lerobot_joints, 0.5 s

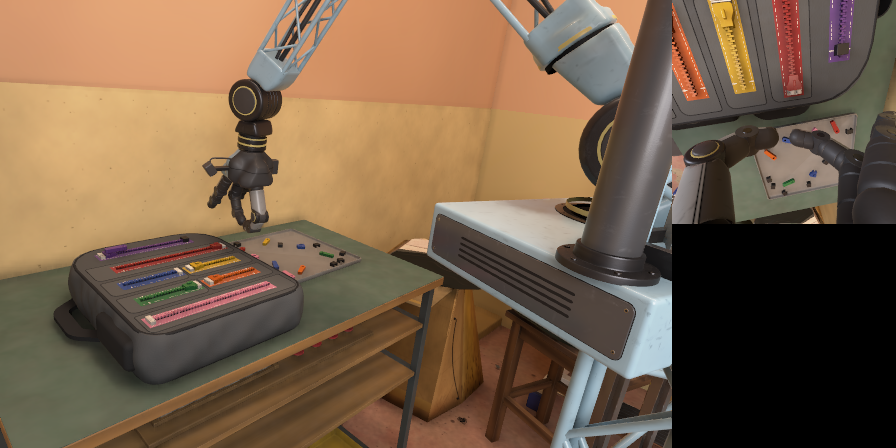R joints -32 41 3 105 -9 29 32, 631 375 856, 10 2 -99, 98 18 10, 12, tips 0 -19 158, 30 121 161, 0 17 161, -30 125 157. Torso joints 501. Base. Camera -306 629 1184, 85 -44 -30, -43 -90 9
{"j1.pos": -31.6, "j2.pos": 41.2, "j3.pos": 3.4, "j4.pos": 104.6, "j5.pos": -9.0, "j6.pos": 28.9, "j7.pos": 31.6, "grip.pos": 8, "thumb_x.pos": 0.0, "thumb_y.pos": -18.6, "thumb_z.pos": 158.1, "index_x.pos": 30.3, "index_y.pos": 120.6, "index_z.pos": 160.6, "middle_x.pos": 0.0, "middle_y.pos": 16.9, "middle_z.pos": 160.6, "ring_x.pos": -30.3, "ring_y.pos": 125.0, "ring_z.pos": 156.7, "t1.pos": 500.9, "forward.pos": 0.0, "left.pos": 0.0, "turn_left.pos": 0.0}

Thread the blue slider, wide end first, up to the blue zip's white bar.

{"j1.pos": -21.7, "j2.pos": 43.1, "j3.pos": 1.7, "j4.pos": 100.3, "j5.pos": -6.4, "j6.pos": 31.4, "j7.pos": 28.5, "grip.pos": 8, "thumb_x.pos": 0.0, "thumb_y.pos": -18.8, "thumb_z.pos": 158.2, "index_x.pos": 30.3, "index_y.pos": 124.3, "index_z.pos": 156.5, "middle_x.pos": 0.0, "middle_y.pos": 17.0, "middle_z.pos": 160.5, "ring_x.pos": -30.3, "ring_y.pos": 124.3, "ring_z.pos": 157.2, "t1.pos": 500.9, "forward.pos": 0.2, "left.pos": 0.0, "turn_left.pos": 0.0}
